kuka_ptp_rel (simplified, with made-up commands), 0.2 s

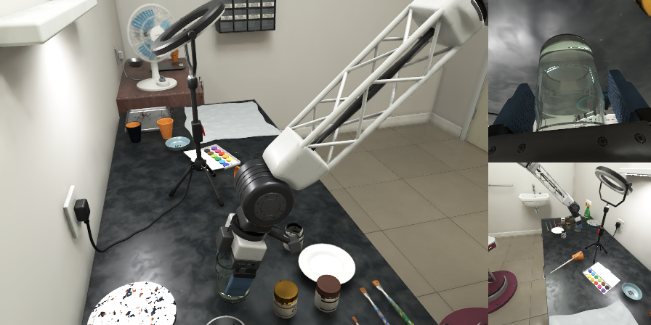R joints -34 36 10 88 1 26 -1, 867 571 61, 28 19 -94, -57 82 0, 86. Camera 659 1019 587, 32 -81 -49, -93 -36 -2

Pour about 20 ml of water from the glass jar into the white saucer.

PTP_REL {A1 0.00, A2 0.18, A3 0.01, A4 -0.17, A5 0.00, A6 0.05, A7 0.00}
GRIP(46.3)
